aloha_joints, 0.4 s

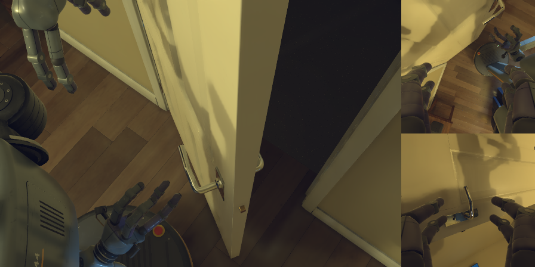R joints 19 38 -101 112 -112 -73 119, 291 117 974, 74 51 44, -36 -24 90, 99, tips 22 -59 176, 22 59 176, -22 59 176, -22 -59 176. L joints 88 137 -39 137 -46 111 -100, 200 353 1251, 14 -6 -99, -39 -92 0, 151, tips 22 88 176, 22 -88 176, -22 -88 176, -22 88 176. Torso joints 637. Camera 418 -142 1917, -1 39 -92, 99 -12 -6
[1.536, 2.397, -0.674, 2.396, -0.808, 1.946, -1.740, 1.00, 0.022, 0.088, 0.176, 0.022, -0.088, 0.176, -0.022, -0.088, 0.176, -0.022, 0.088, 0.176, 0.338, 0.659, -1.768, 1.962, -1.954, -1.280, 2.082, 0.65, 0.022, -0.059, 0.176, 0.022, 0.059, 0.176, -0.022, 0.059, 0.176, -0.022, -0.059, 0.176, 0.637]

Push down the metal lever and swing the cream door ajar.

done
